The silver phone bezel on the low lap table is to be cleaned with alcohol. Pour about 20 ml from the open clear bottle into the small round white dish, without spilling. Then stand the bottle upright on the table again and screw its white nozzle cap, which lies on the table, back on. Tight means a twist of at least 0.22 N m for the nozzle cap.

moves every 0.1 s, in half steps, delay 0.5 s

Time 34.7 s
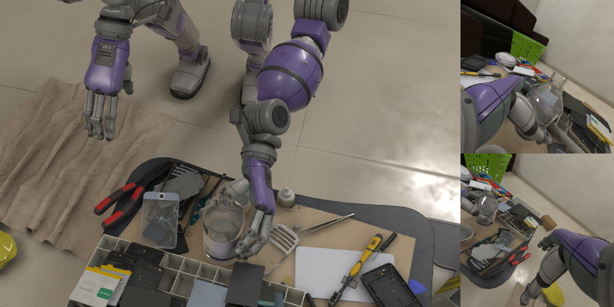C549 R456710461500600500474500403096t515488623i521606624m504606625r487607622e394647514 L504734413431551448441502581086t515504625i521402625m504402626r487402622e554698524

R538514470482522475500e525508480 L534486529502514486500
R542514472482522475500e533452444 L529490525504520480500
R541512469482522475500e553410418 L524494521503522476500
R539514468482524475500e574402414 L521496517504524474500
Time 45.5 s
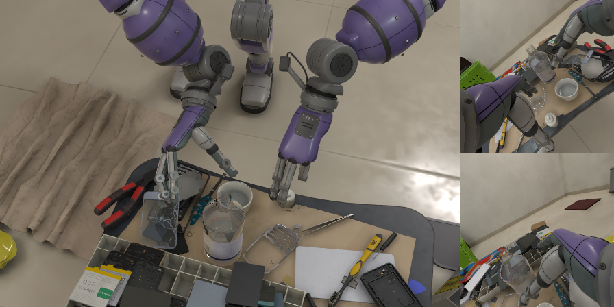C549 R495722429541557429414500450096t515488623i521606624m504606625r487607622e449644489 L535729441499600501541499591096t515512623i524394624m506394626r490460566e604654503

hold
hold
hold
hold
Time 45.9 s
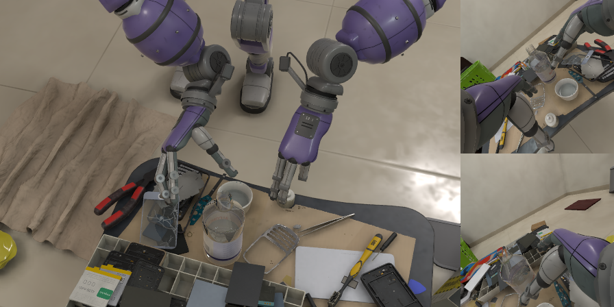C549 R495722429541557429414500450096t515488623i521606624m504606625r487607622e449644489 L535729441499600501541499591096t515512623i524394624m506394626r490460566e604654503

hold
hold
hold
hold
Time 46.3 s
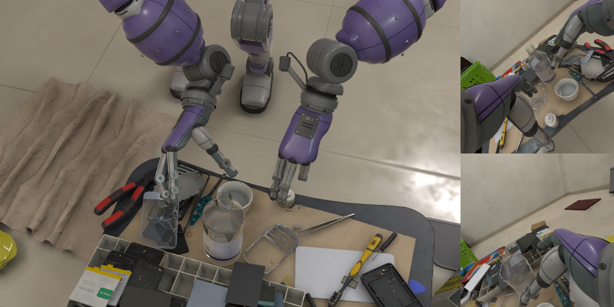C549 R495722429541557429414500450096t515488623i521606624m504606625r487607622e449644489 L535729441499600501541499591096t515512623i524394624m506394626r490460566e604654503

hold
hold
hold
hold
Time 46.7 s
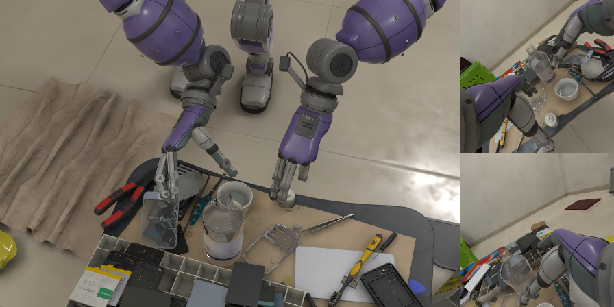C549 R495722429541557429414500450096t515488623i521606624m504606625r487607622e449644489 L535729441499600501541499591096t515512623i524394624m506394626r490460566e604654503

hold
hold
hold
hold
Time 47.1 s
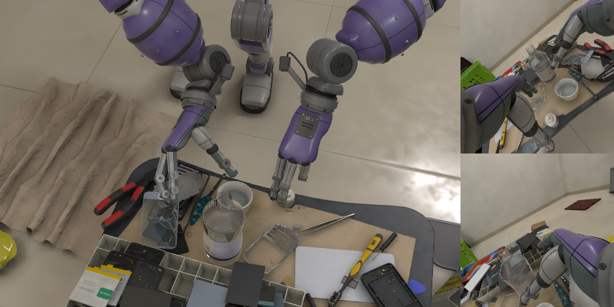C549 R495722429541557429414500450096t515488623i521606624m504606625r487607622e449644489 L535729441499600501541499591096t515512623i524394624m506394626r490460566e604654503

hold
hold
hold
hold
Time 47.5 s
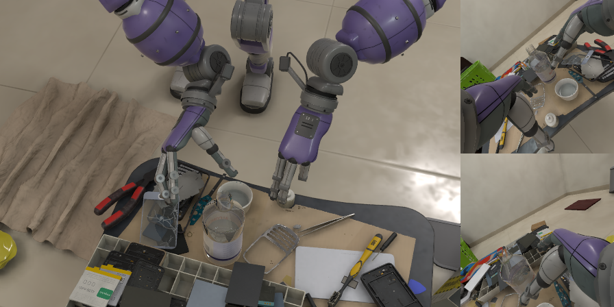C549 R495722429541557429414500450096t515488623i521606624m504606625r487607622e449644489 L535729441499600501541499591096t515512623i524394624m506394626r490460566e604654503

hold
hold
hold
hold
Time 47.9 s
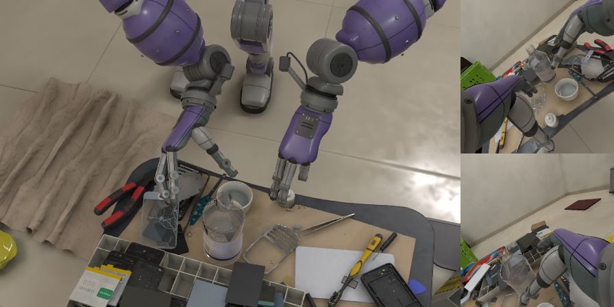C549 R495722429541557429414500450096t515488623i521606624m504606625r487607622e449644489 L535729441499600501541499591096t515512623i524394624m506394626r490460566e604654503

hold
hold
hold
hold
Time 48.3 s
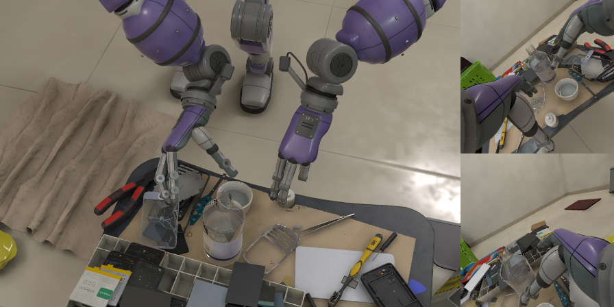C549 R495722429541557429414500450096t515488623i521606624m504606625r487607622e449644489 L535729441499600501541499591096t515512623i524394624m506394626r490460566e604654503

hold
hold
hold
hold
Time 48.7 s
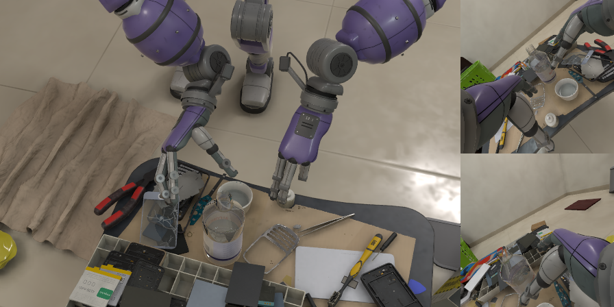C549 R495722429541557429414500450096t515488623i521606624m504606625r487607622e449644489 L535729441499600501541499591096t515512623i524394624m506394626r490460566e604654503

hold
hold
hold
hold
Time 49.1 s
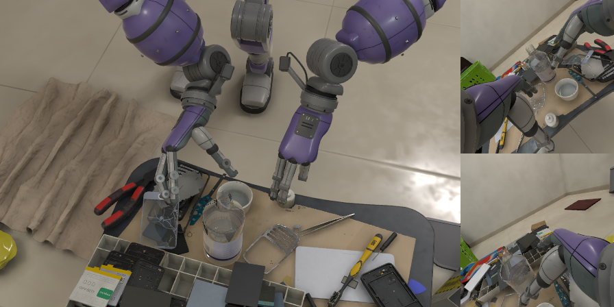C549 R495722429541557429414500450096t515488623i521606624m504606625r487607622e449644489 L535729441499600501541499591096t515512623i524394624m506394626r490460566e604654503

hold
hold
hold
hold
